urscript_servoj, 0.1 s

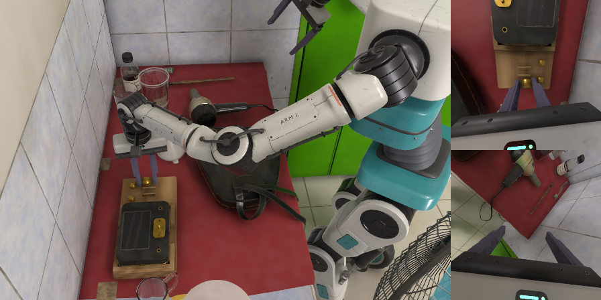R joints 30 35 -32 132 32 -107 -27, 458 -191 224, 50 4 -86, 84 -26 48, 112. L joints 49 38 -46 55 56 -84 -36, 548 400 40, 0 0 -100, 68 73 0, 32. Torso joints 372. Base. Camera -67 960 982, 38 -59 -72, -84 -55 1
servoj([0.5157, 0.6084, -0.5505, 2.3010, 0.5630, -1.8631, -0.4701]) # right
rq_move(32) # right
servoj([0.8611, 0.6594, -0.8107, 0.9635, 0.9791, -1.4713, -0.6276]) # left
rq_move(191) # left
set_torso([0.372])
set_base([0.000, 0.000, 0.0000])

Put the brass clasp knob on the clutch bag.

servoj([0.8619, 0.6605, -0.8104, 0.9657, 0.9796, -1.4735, -0.6268]) # left
rq_move(255) # left
